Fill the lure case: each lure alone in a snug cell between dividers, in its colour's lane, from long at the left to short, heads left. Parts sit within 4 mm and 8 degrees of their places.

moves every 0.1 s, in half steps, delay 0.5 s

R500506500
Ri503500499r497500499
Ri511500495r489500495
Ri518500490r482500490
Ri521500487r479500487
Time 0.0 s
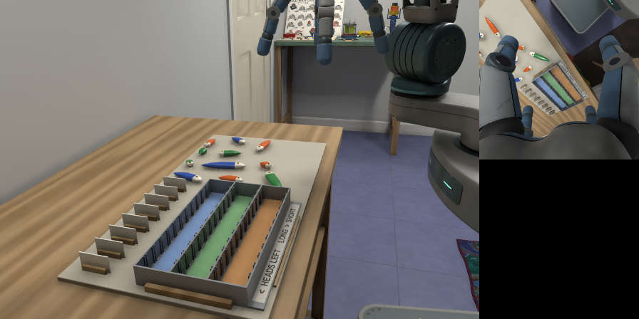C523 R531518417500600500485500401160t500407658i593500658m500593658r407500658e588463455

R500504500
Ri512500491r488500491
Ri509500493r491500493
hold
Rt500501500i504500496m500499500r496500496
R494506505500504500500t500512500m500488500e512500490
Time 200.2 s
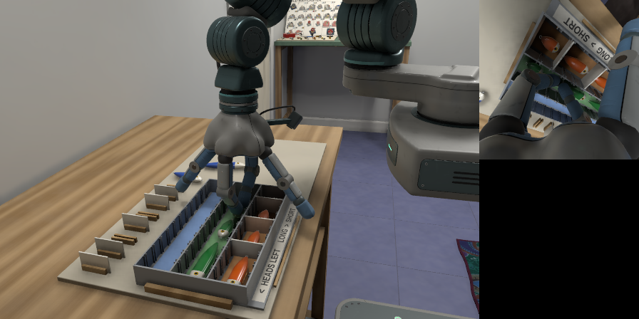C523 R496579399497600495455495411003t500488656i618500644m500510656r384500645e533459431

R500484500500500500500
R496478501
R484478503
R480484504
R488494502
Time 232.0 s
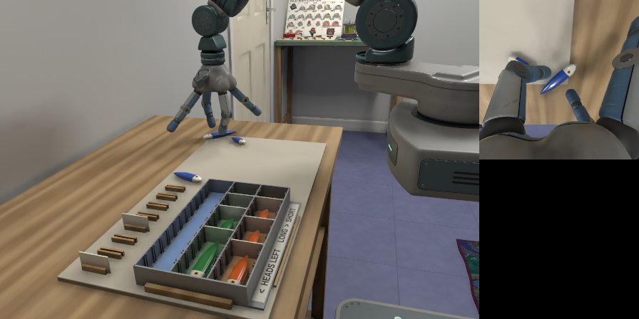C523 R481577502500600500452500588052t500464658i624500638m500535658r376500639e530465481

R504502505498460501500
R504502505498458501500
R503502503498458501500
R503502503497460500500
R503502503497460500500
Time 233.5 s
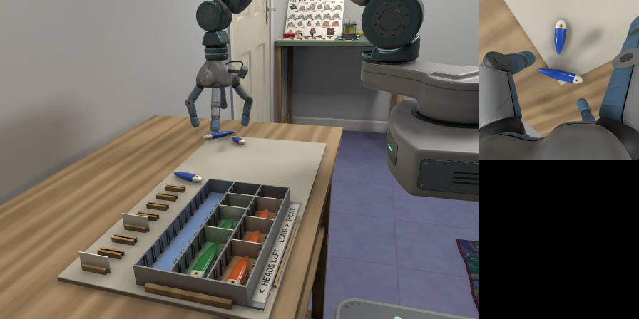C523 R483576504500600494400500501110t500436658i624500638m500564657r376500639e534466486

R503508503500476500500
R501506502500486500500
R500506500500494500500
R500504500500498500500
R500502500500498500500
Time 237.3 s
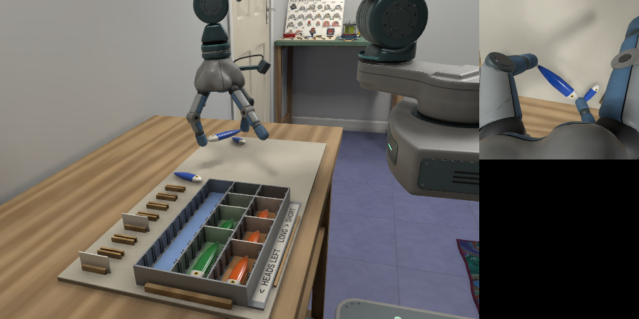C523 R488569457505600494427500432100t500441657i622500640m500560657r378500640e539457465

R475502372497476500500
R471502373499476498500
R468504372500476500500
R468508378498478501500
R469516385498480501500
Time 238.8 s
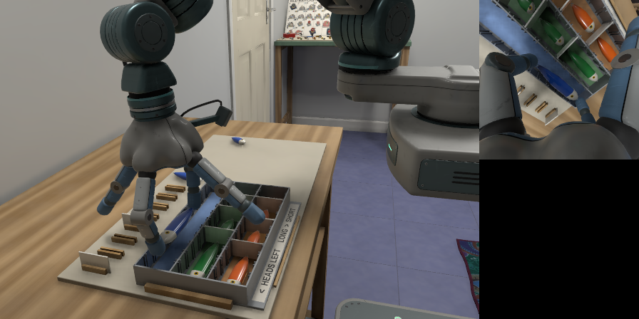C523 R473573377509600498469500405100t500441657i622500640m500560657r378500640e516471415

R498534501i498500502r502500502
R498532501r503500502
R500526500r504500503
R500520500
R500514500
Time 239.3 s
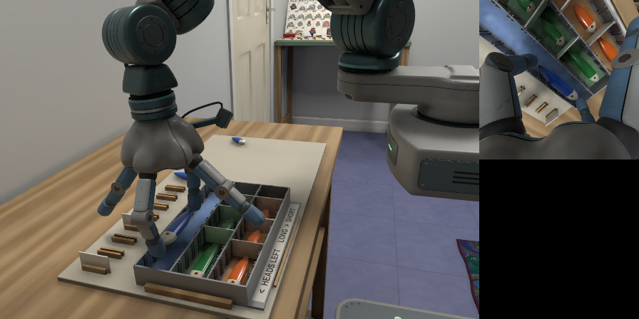C523 R473574377509600497469500405099t500441657i622500640m500559657r378500640e516471416

R500508500m500497500r501500501
Rt500501500m500499500r499500500
Rt500499500m500501500
Rt500496500m500503500
Rt500495500m500504500r500500499
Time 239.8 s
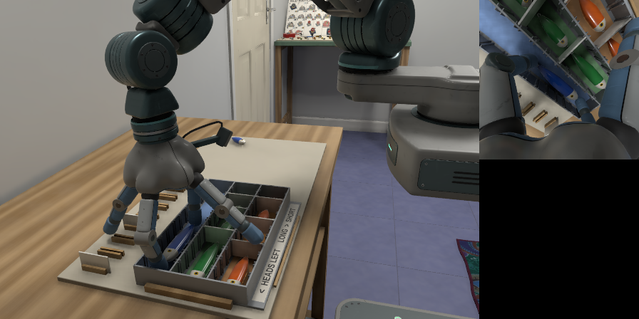C523 R473581377509600497470500405099t500441657i620500642m500559658r383500644e514475414

Ri501500499r498500498
Ri502500498r497500497
Ri503500497r496500496
R500500500i503500497m500501500r496500496
R500488500
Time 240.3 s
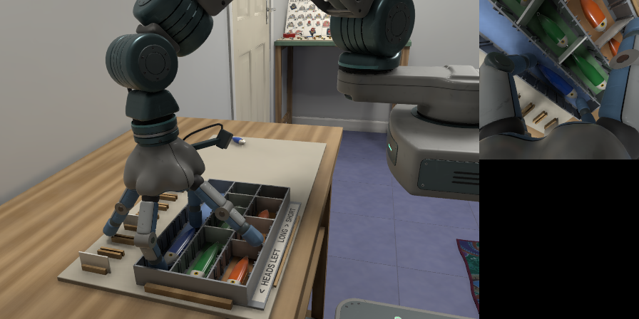C523 R473581377509600497470500405103t500439657i620500642m500561658r382500643e514475414

R501476502t500506500m500494500r498500498
R501472504498500501500t500512500i501500499m500488500
R498476507497500503500t500512500m500488500
R496486511494500502500t500512500m500488500
R498496513493500504500t500501500m500498500
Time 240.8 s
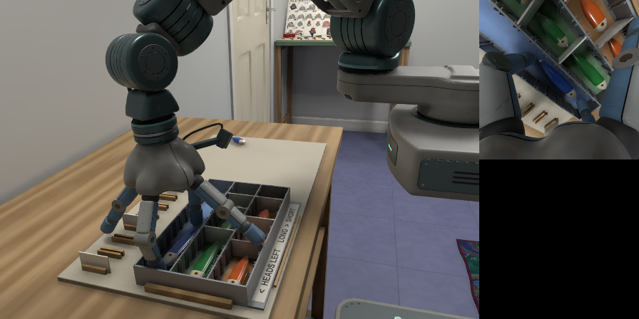C523 R473581377509600497470500405109t500436657i623500639m500563658r378500639e514475414

R496500514493500504500t500502500i497500502m500496500r501500502
R498502513491500502500t500505500i501500500m500495500r499500500
R498502510t500505500
R496502508496500501500t500505500m500495500
Ri498500502m500496499r501500501
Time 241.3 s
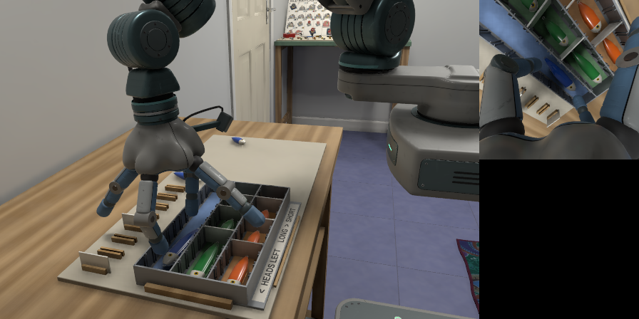C523 R472575379507600494470497405080t500451657i624500638m500550658r376500638e516471417

Rt500501500i499500500m500499500r501500500
hold
R501502502i501500499r499500499
hold
R509510498500506503500
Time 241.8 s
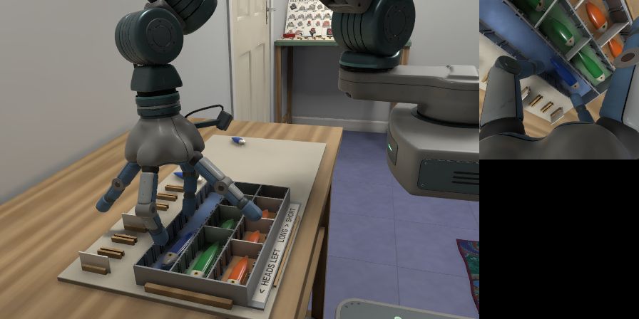C523 R471575381505599489470491405070t500455657i624500638m500545658r376500638e517470422

R522522492501514504500
R525528492501516504500
R513522497
R502514496501500502500
R495508488500494500500
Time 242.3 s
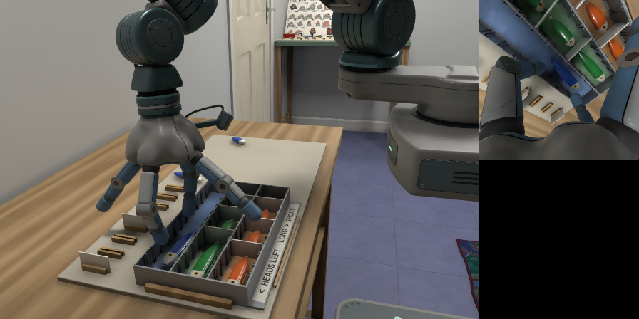C523 R472575381505599489469491405069t500456657i624500638m500544658r375500637e517470422

R493504482500492500500
R491504484500492500500t500501500m500499500
R491504484500492500500
R491504484500492500500
R491504486500492500500
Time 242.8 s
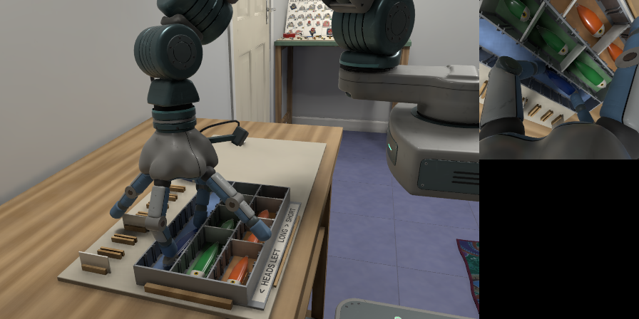C523 R475580380501599489462490408069t500456657i624500638m500544658r375500637e519470420

R492502491500494500500
R495502494
R497500497t500501500
R500492500
R500482500
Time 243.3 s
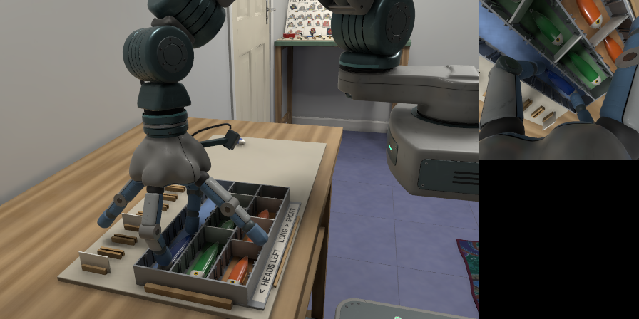C523 R473580375502599489470490405069t500456658i624500638m500544658r375500637e517472417

R494478502
R484478506
R481484505t500499500
R490492503
hold
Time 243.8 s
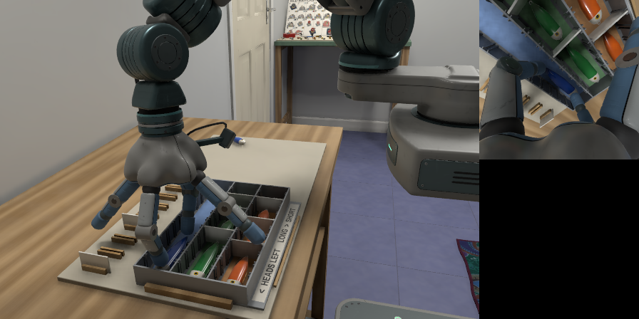C523 R472579374502599489472490405068t500457658i624500638m500543658r375500637e516472416

hold
hold
R501490504
R503476513t500506500m500494500
R509472539503506500500t500512500m500488500
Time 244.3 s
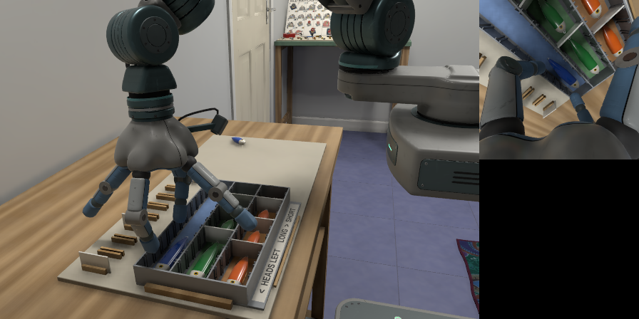C523 R469574375502599489472490405068t500456658i624500638m500543658r375500637e516471418

R517478567503510500500t500512500m500488500e528474549
R522488594503514500500t500512500m500487500e534472565
R527496616503518500500t500501499m500498499r501500501e535474573
R529502625503520500500t500501499i498500502m500498499r502500502
R530502626504520499500t500501500i499500500m500498500r501500501
R530502626504520499500i499500501m500497500r502500501
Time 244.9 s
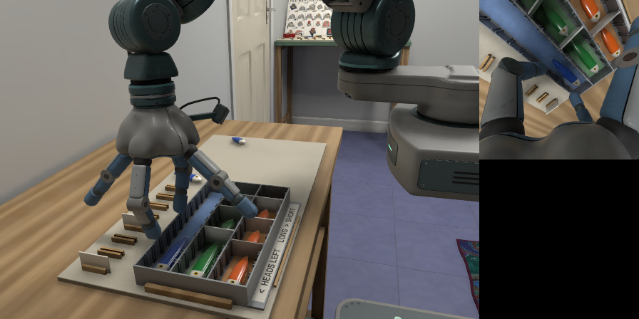C523 R470570377502599489471490405062t500459658i624500638m500541658r375500637e519468421

R529502625504520499500t500502500i498500501r501500501
R529502625504520499500i498500502r502500502
R529502625504520499500t500504500i501500499m500496500r498500499
R529502625503520497500
R530502626503520497500t500499500m500499500
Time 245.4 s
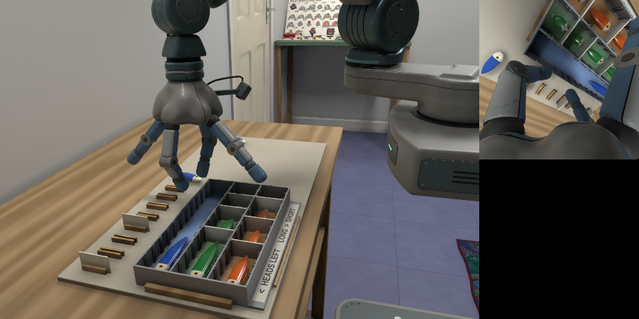C523 R477568408500600492455493411040t500470657i623500639m500529657r377500639e529461439

R529504627504520499500t500501500i500500501m500499500r500500499
R529506625504520499500t500499500i501500499m500501500r499500499
R529516625504520499500t500501500i499500501m500499500r501500501
R528526623504518499500r502500502
R527534616504518499500t500501500r503500503
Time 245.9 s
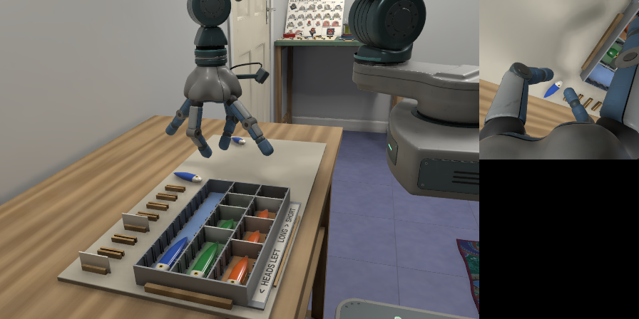C523 R485568441499600495440496420031t500475657i623500639m500525657r377500639e538456456

R524534603504516499500i498500502
R518530577503512500500
R510522546503508500500m500499500r500500499
R505512522i500500499
hold
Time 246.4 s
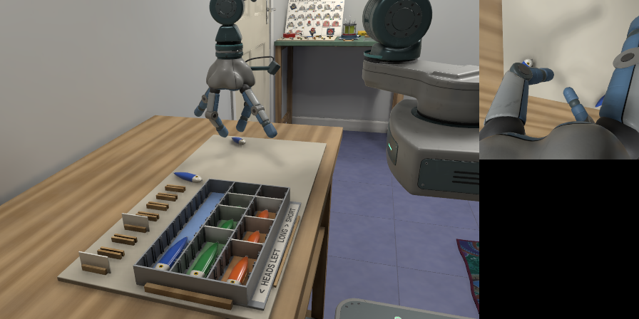C523 R492571475499600498427498432031t500474657i623500639m500524657r377500639e544456471

R500502500500500500500i503500497r497500497
Rt500501500m500501500
Rr498500498
R498510494
R493522482e490512498
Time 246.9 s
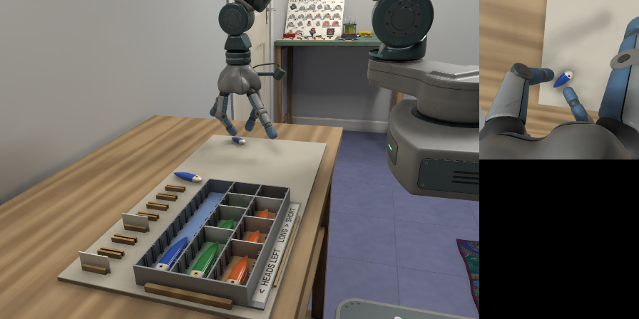C523 R496577492500600500420500439029t500475657i621500641m500523657r379500640e543459479

R490528479500498500500
R495522488
R500514497t500504500m500496500
R500510500
Rt500504500m500496500
R500504500t500504500m500496500
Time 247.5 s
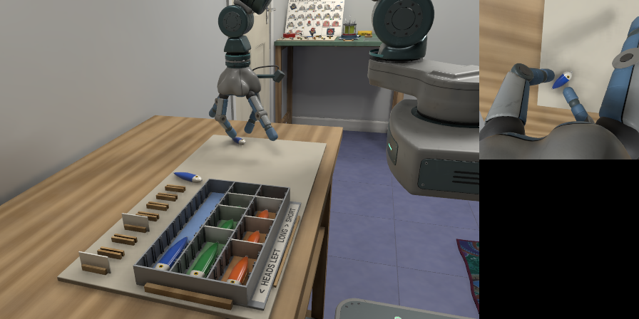C523 R496579491500600500420500439029t500476657i624500638m500524657r376500638e542461479

Rt500504500m500496500
Rt500504500m500496500
Rt500500501m500495500
Rt500501499i499500501m500498499r502500501
Ri498500502r503500503
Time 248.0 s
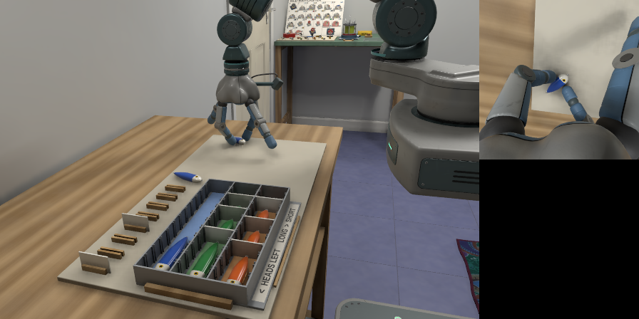C523 R495582489500600500421500439022t500479657i624500638m500521657r376500638e540462479

R500500500r504500504
R500488500i498500502
R500476500500502500500
R497470503500510500500r500500499
R494472505500520500500
R486484512500540500500
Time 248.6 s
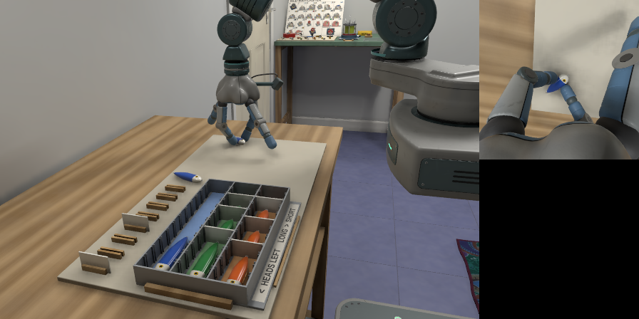C523 R495582489500600500421500439016t500482658i624500639m500517658r377500639e540462479

R481496518500558500500
R477502522500572500500
R477502522500578500500
R475502523500582500500
R474504522500582500500
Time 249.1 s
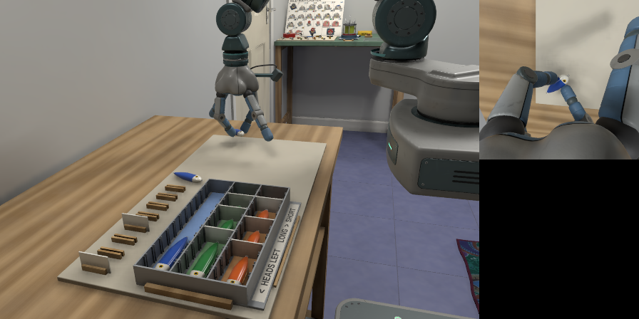C523 R495576490500600500417500445016t500483657i621500641m500518657r380500642e543460478

R474502522500582500500
R475502523500582500500
R475502523500582500500
R475504523500578500500
R480508520501568502500
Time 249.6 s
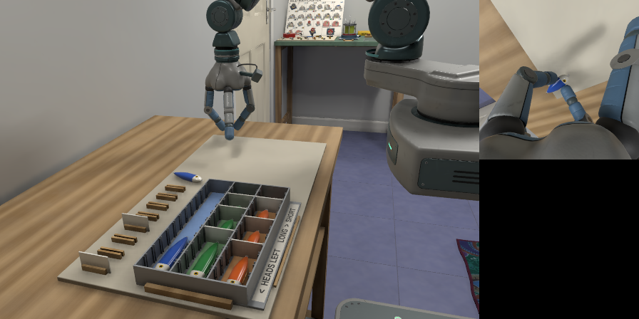C523 R490575495500600500400500498016t500483657i621500641m500518657r379500641e539461479

R484514516501554502500
R489522509500534500500
R494526505500516500500
R498526501
R502520499
